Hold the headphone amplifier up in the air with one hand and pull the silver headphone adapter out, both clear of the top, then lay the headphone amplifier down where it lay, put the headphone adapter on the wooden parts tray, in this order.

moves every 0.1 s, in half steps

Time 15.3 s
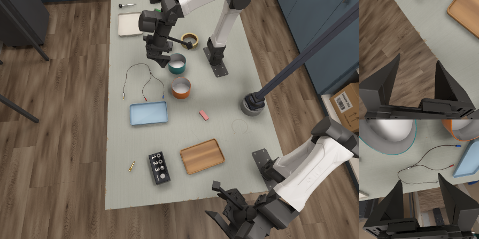C567 R483694407460590482527493404075 L530696255455588511560521577075

hold
R498500488497494502500
R494500464492486507500
R488502445488478511500
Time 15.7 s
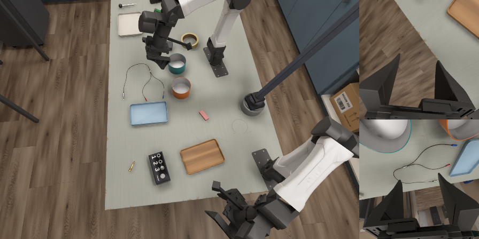C567 R482694402459588477533491406075 L530696255455588511560521577075

R487506432485470513500
R487506427482466513500
R487502424484466512500
R489500424485466513500
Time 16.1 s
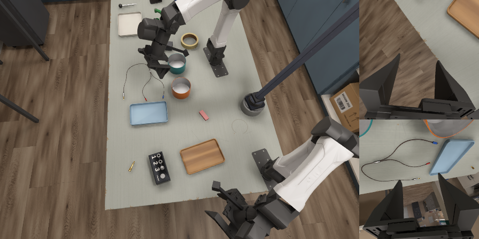C567 R479694388458581458554485417075 L530696255455588511560521577075

R494500423486464512500
R499500420485462511500
R502502414487462510500
R502502414487462510500
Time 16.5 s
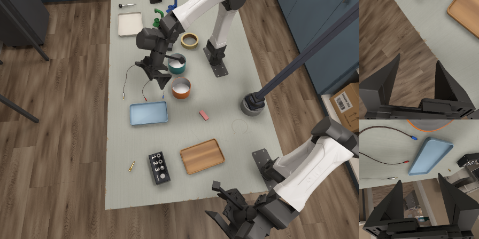C567 R479695372465573442573482434075 L530696255455588511560521577075

R499500413490460510500
R499500416491460509500
R498500411491460509500
R499506409492460507500
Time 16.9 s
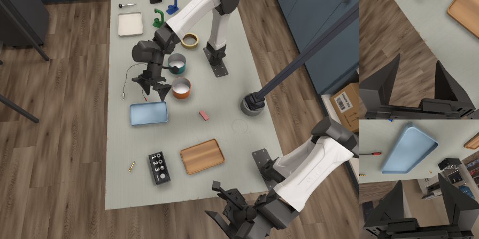C567 R479695356478567430589484457075 L530696255455588511560521577075

R498512407495458507500
R498516402497458506500
R497514401498460508500
R497516401499460507500
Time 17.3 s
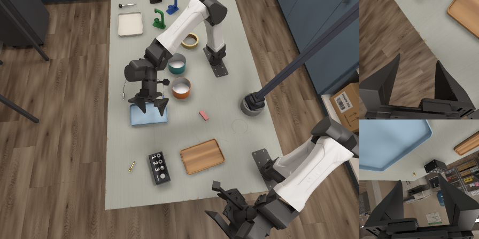C567 R478697337494565424598489483075 L530696255455588511560521577075

R499518404499458507500
R503522404499458507500
R510522403500460509500
R513520408500462509500
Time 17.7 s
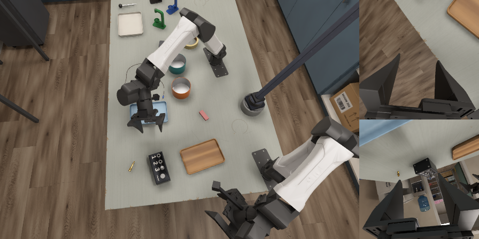C567 R478700318510564424599496510075 L530696255455588511560521577075

R512518415499464507500
R509518431501468506500
R509518447502476503500
R507514468501484502500
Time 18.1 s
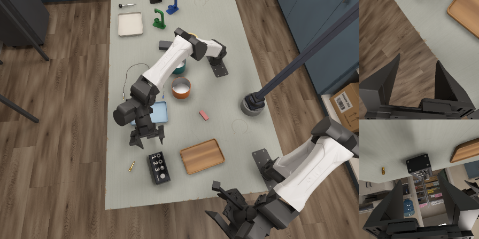C567 R479703305522564427596500529075 L530696255455588511560521577075

R506510485
hold
hold
R504506495500498500500
R511520478497496504500
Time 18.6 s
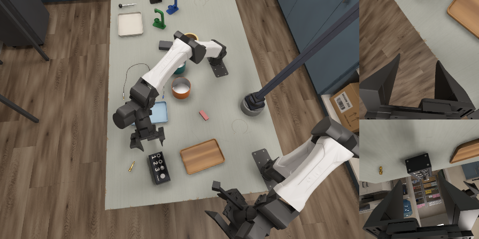C567 R479703304523564427595501530075 L530696255455588511560521577075

R516536459495492507500
R521552452493492508500
R523558455494494506500
R516550468496496505500
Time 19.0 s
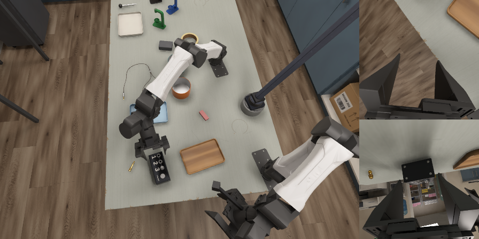C567 R483711295523562425594507535075 L530696255455588511560521578075

R509538479
R505524488
hold
hold
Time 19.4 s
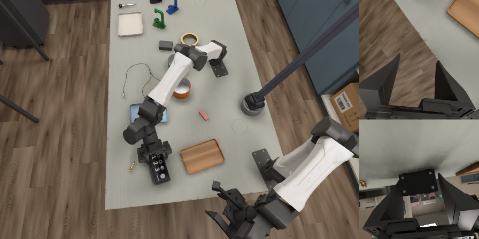C567 R484715293523561425593509535075 L530696255455588511560521578075

R502506499502500499460
R502506499502500499460
R500506500500500500460
R500506500500500500490
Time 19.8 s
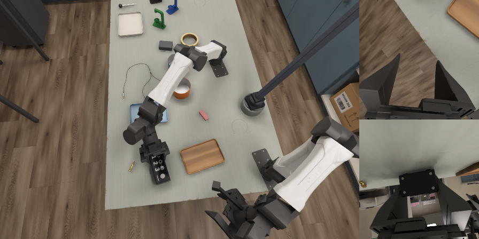C567 R484715293523562425593509535058 L530696255455588511560521577075

R503508498502500499490
R503508498502500499490
R500506500
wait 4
R499464489491498505500 L497482511498506508500
R499424482484496509500 L495462524493512516491
R500394484480498513500 L495444532489518522500
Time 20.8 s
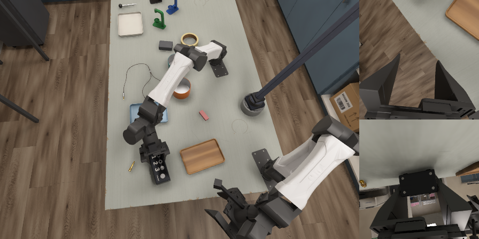C567 R484714292523561424593509536058 L529693257451586511561525575068

R502368487479498521500 L497436540489524525488
R509336488474498531500 L497430548490526526500
R515318487467498539500 L495426553487526526490
R523316492464498546500 L494422558486528524500
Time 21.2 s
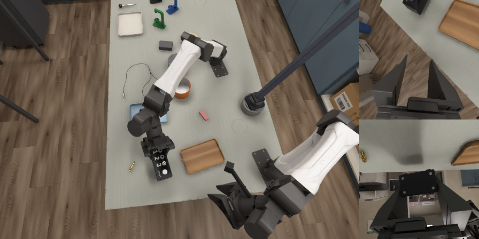C567 R486698295514562423591522534058 L529680266439578513567542562046

R527330494466498546500 L492420559483528523491
R529346498468498545500 L493418561484528520500
R529358502470500544500 L495416565483530519491
R527354503468500545500 L495414565481530515500
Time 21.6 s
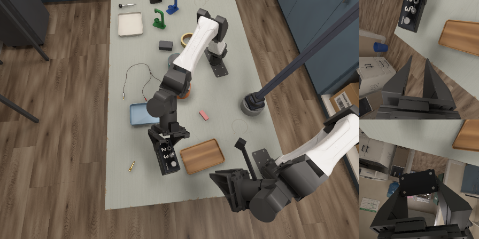C567 R493678298498556417582548531058 L527665277431571518570557543028

R524344502465500545500 L497412564478530514500
R522338499463500544500 L497412559478530514500
R522340502463500541500 L493416557479530512500
R517352502465500536500 L480436555482526508500
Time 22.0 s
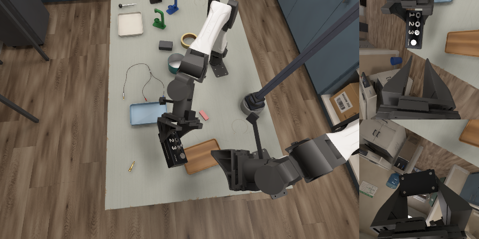C567 R498663301486549414570567526058 L526648289429567523570568519028

R512370500467500530500 L470456553483522507500
R506394494 L465484545489514504500
L467500530493506504500
L477506515
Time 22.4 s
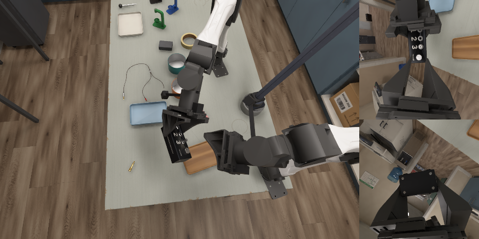C567 R500656303482544412564574523058 L521643297430567525570571506028

hold
hold
L498502501
L496504500502500499500
L484516500506502494500
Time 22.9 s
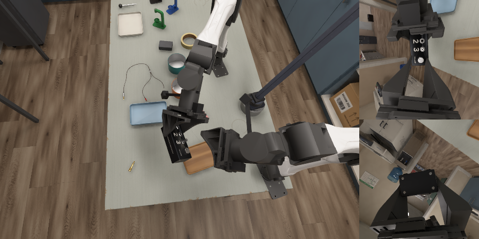C567 R500656303482544412564574523058 L519644298429566525569572505028

L470530503512502489500
L461540504515502485500
L459544505516502484500
L463546503515502487500
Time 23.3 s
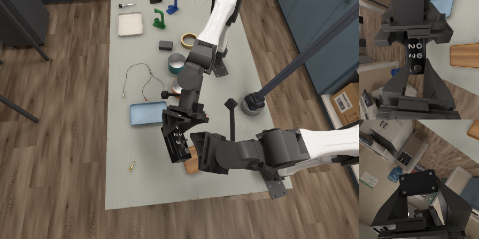C567 R500656303482544412564574523058 L512651299437570533576564510028

L463546500513502490500
L469540499
L477530499503500498500
hold
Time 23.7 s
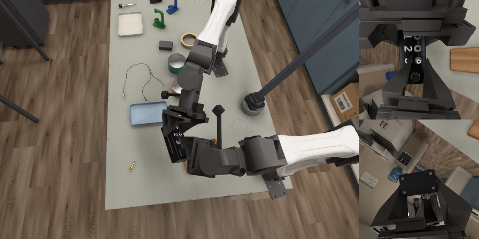C567 R500656303482544412564574523058 L507658300439570536578561512028

L495508498502500499500
hold
hold
L498502501500500500472
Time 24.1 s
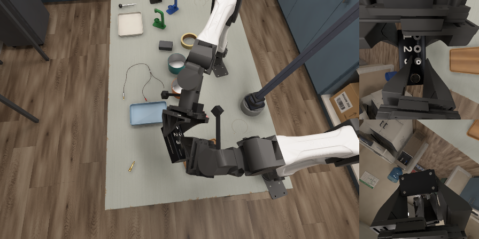C567 R500656303482544412564574523058 L506658300439570537578561513028

hold
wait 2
R497426490476500511500 L500502500502500499500
R485444494484504512500 L503494505503504501500
R473468501491508512500 L506484515506508503500
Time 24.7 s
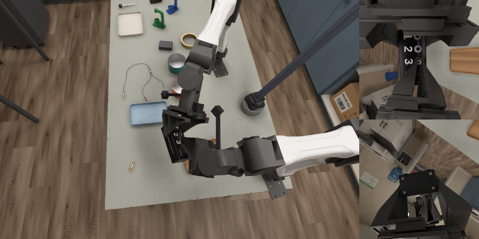C567 R499656303481544412564574523058 L506658299439570537578561513008

R464492509500512512500 L510472522510510506500
R451518518509518511500 L515460526515512510500
R439542530518524511500 L520448535519516513500
R428564538526530510500 L525436545519520514500
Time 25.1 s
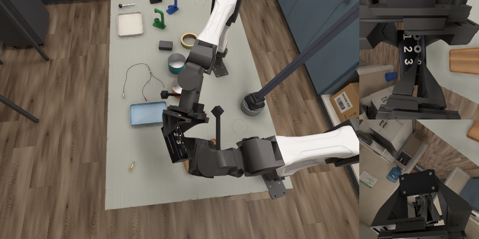C567 R499657303481545413563574524058 L507658300440570538578561512008

R416584551534534511500 L531424551523524517500
R407604564541538511500 L537414557524526519500
R401620574547540510500 L541406562528528521500
R393634583552544512500 L546400566529530523500
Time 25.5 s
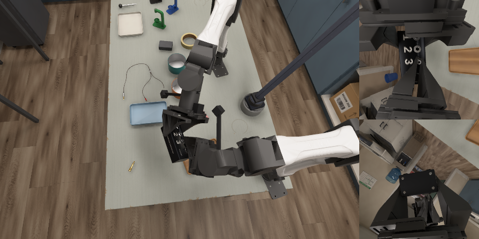C567 R498658304480547414562574526058 L508658301440570540579561512008

R389646592559546511500 L548392569533532525500
R387654600561548511500 L552386572534532527500
R403644598557540507500 L547394563528528526500
R453574563535522505500 L527428535516518516500
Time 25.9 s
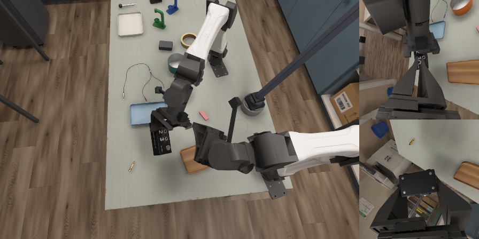C567 R484684318464571439568565535058 L514645310440557556574567510008

R480486518509508511500 L513464518511510508500
R479438491489502518500 L512488514507508501500
R478428478 L509494509
R484430475
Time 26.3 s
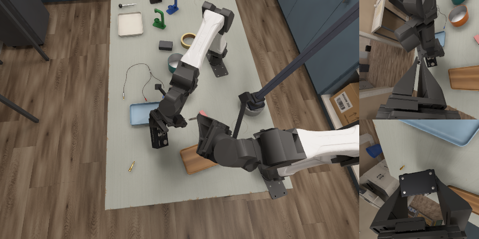C567 R482693325463579452569558542058 L516641312441553561572569509008

hold
R485438477480502513500
hold
R486444478
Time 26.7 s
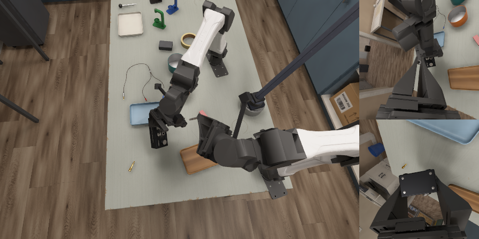C567 R482691324462578450569560541058 L516641312442553562572569509008

R485446477483500510500 L502496503
R485450469477498504500 L504508503493506508500
R486458459472496495500 L507522501483510514500
R483466452468496488500 L511538499476514518500
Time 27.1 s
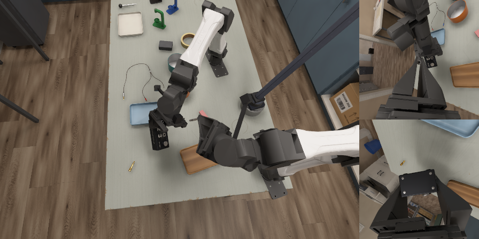C567 R482691322468577445572557539058 L517644312441554560568573501008

R480470447466496485500 L511546496471516521500
R483474441464494481500 L513548495468516520500
R485476433465492478500 L514548497466516521500
R487478427466492476500 L513546495467518523500
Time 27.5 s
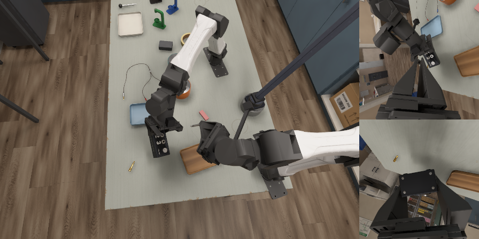C567 R482695314485574435581547535058 L520653311440558555556580478008

R489480424467492475500 L513548495467518523500
R493484422470494471500 L512548493468516520500
R497486417472492470500 L516548496468516520500
R500486418474492471500 L513546495468518520500
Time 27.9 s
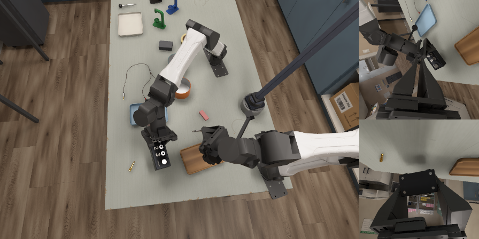C567 R483701303505568427590529534058 L522663310437561549541579455008

R500488422477492472500 L510546494466518521500
R499490432479492475500 L508546493465518520500
R495494443481492479500 L510548494465518520500
R495498455483494486500 L510548494465518520500
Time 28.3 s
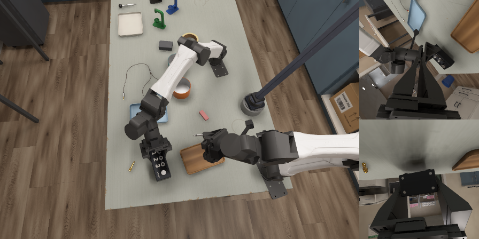C567 R484708294520563425593513535058 L524672309435563543524570433008

R495500466484496493500 L509546492465516520500
R497494474485496497500 L511546491466516517500
R496486477 L511548491465518515500
R496486481488496502500 L510552490463518516500
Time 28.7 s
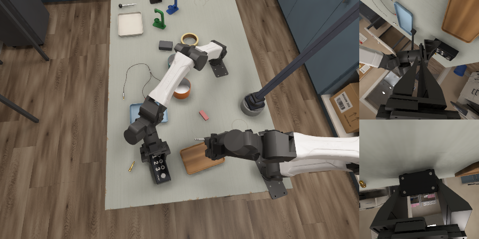C567 R484715293522562425593509535058 L526681307432565535508554416008

R497488486493498499500 L510550490463518516500
R498494492497498499500 L512550489464518513500
R500500496497498499500 L510546490463518512500
R498502497497500499500 L511548487463518512500
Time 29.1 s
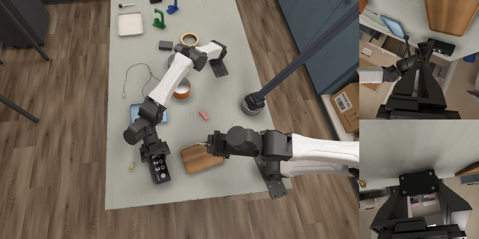C567 R484715293523562425593508535058 L528691305430566527493532405008

L511550487464518509500
L512548489465516508500
L513540490468516509500
L511532491473514508500
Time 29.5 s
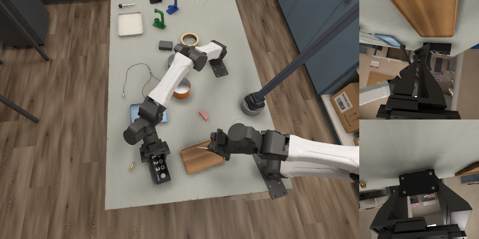C567 R484715293523562425593508535058 L531699302429568520481509402008

L508524493480510505500
L503514498488504502500
hold
hold
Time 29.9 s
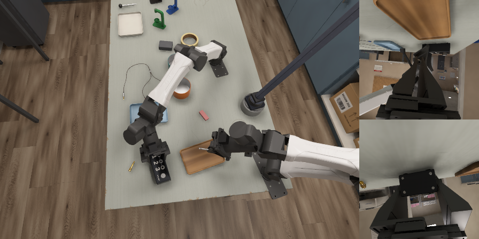C567 R484715293523562425593508535058 L532702302429568517478501403008

hold
R498502497498500501517
hold
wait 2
R498494501
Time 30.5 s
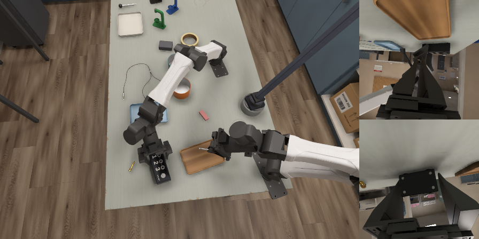C567 R484715293523562425593508535075 L532702302429568517478502403008

R496480509
R494458517
R488434527
R483420539
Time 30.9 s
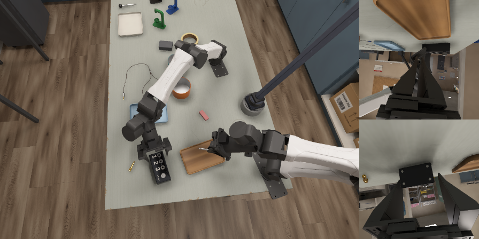C567 R483710296523563426593507535075 L532702302429568517478502403008

R480414550
R482422554
R485436547
R491454533
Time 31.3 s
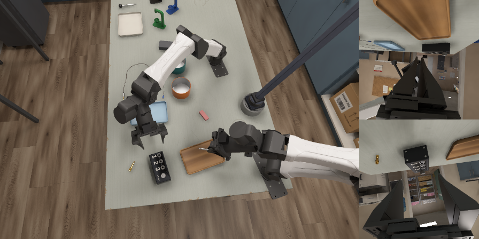C567 R479696306523562425593508535075 L532702302429568517478502403008

R495474516
hold
hold
hold
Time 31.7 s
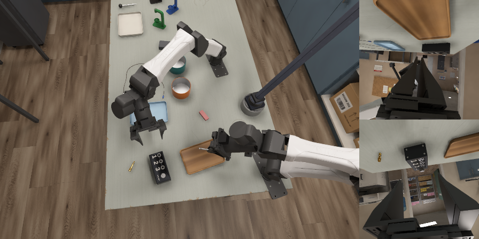C567 R479694308523562425593508535075 L532702302429568517478502403008

L499524498503500496500
L500548496505500493500
L502562495509500491500
L501560493509500491500
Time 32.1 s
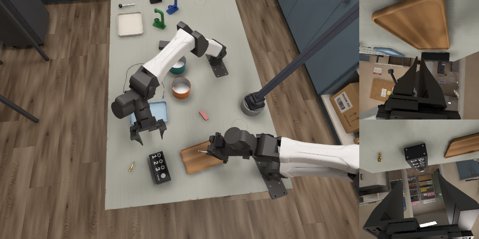C567 R479694308523562425593508535075 L532711301433571520478506403008

L499552494506500494500
L498548497504502495500
L499542498
L499536498
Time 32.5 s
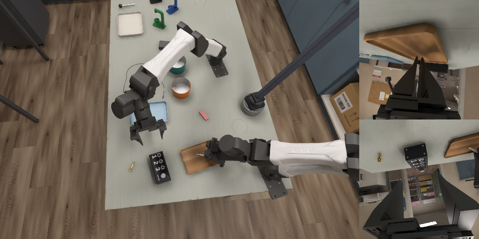C567 R479694308523562425593508535075 L531720301435573522478509403008

L500526500502500499500
L500516500
L501508502
hold
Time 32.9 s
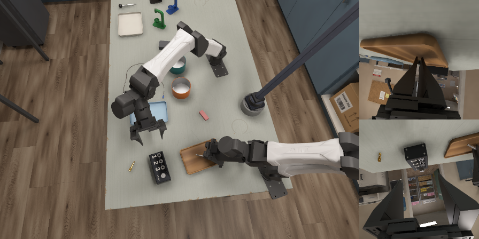C567 R479694308523562425593508535075 L531721301434572522478510403008

L506508499
hold
L507508501500500496518
hold
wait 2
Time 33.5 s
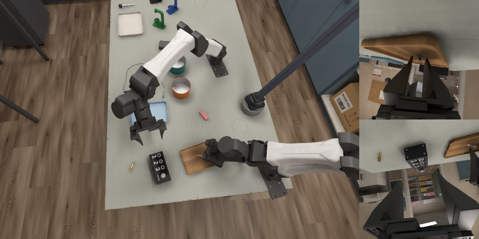C567 R479694308523562425593508535075 L531721301434572523478510403026

L508506498
L511490499
L513470499500500496524
L513444495
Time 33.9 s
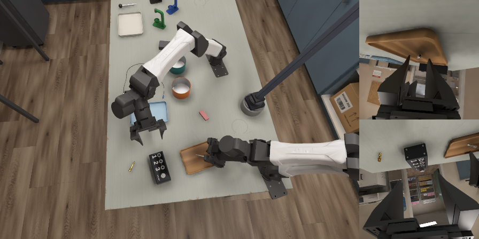C567 R479694308523562425593508535075 L532718301436573522478510403047

L511426496500500500538
L513414495
L516410496
L515418494
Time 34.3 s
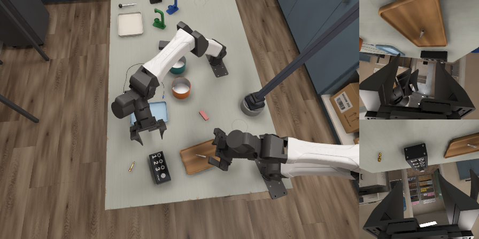C567 R479694308523562425593508535075 L535702300435573522478510403075

L512432493
L508458493
hold
hold
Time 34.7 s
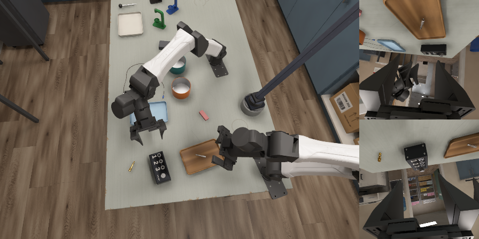C567 R479694308523562425593508535075 L536695299436573522478510403075

hold
hold
hold
hold
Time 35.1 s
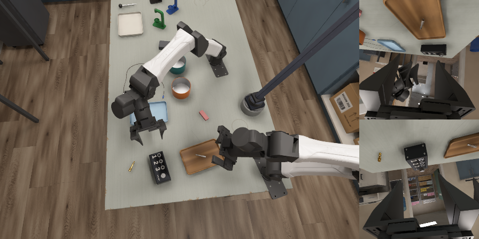C567 R479694308523562425593508535075 L536695299436573522478510403075

hold
hold
hold
hold
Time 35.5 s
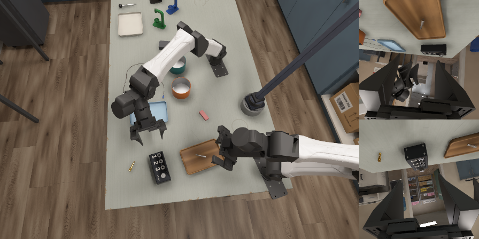C567 R479694308523562425593508535075 L536695299436573522478510403075

done
